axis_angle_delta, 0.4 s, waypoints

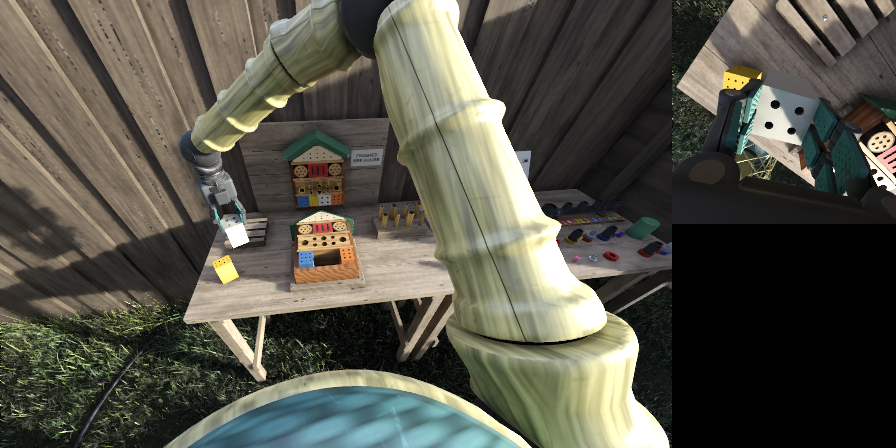R 723 150 210, 0 0 -100, 33 -94 0, 52. Base. Camera 131 -22 669, 72 -20 -67, -27 -96 0

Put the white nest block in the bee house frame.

position: -5.7 -13.1 0.0; rotation: -0.02 0.01 1.00 28.4; gripper: 3.9
base: 0.0 0.0 0.0
